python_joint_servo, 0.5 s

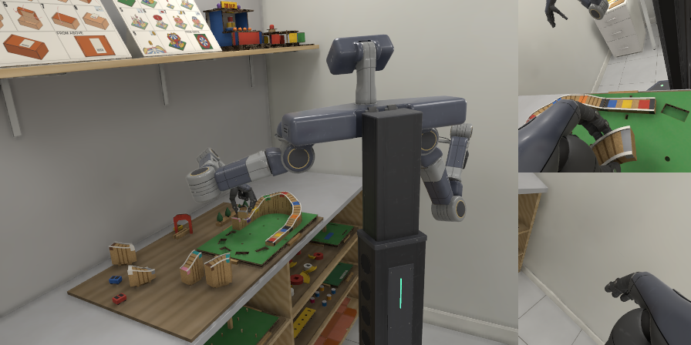R joints 88 29 -26 116 29 -104 -10, 299 -521 173, 0 0 -100, 83 -56 0, 96, tips 15 -12 123, 21 106 124, 4 106 125, -13 107 122, -28 104 102. L joints 79 77 -89 84 114 -96 -87, 365 347 142, -12 2 -99, 11 99 0, 31, tips 15 -23 124, 24 -69 125, 6 -69 125, -10 -42 56, -22 -41 51. Torso joints 638. Base. Camera -1112 585 725, 94 -20 -28, -23 -97 -8
right.servo_j([1.539, 0.504, -0.462, 2.021, 0.500, -1.816, -0.173])
right.gripper.move(0.096)
right.move_thumb(0.015, -0.012, 0.123)
right.move_index(0.021, 0.106, 0.124)
right.move_middle(0.004, 0.106, 0.125)
right.move_ring(-0.013, 0.107, 0.122)
right.move_little(-0.028, 0.104, 0.102)
left.servo_j([1.374, 1.350, -1.548, 1.467, 1.994, -1.678, -1.519])
left.gripper.move(0.031)
left.move_thumb(0.015, -0.023, 0.124)
left.move_index(0.024, -0.069, 0.125)
left.move_middle(0.006, -0.069, 0.125)
left.move_ring(-0.010, -0.042, 0.056)
left.move_little(-0.022, -0.041, 0.051)
torso.move(0.638)
base.move(0.000, 0.000, 0.000)

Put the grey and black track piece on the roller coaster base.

right.servo_j([1.539, 0.505, -0.462, 2.021, 0.501, -1.817, -0.172])
left.servo_j([1.390, 1.402, -1.628, 1.599, 2.001, -1.786, -1.749])
left.gripper.move(0.016)
left.move_thumb(0.016, -0.038, 0.121)
left.move_index(0.023, -0.060, 0.123)
left.move_middle(0.006, -0.063, 0.123)
left.move_ring(-0.011, -0.042, 0.056)
left.move_little(-0.021, -0.040, 0.052)
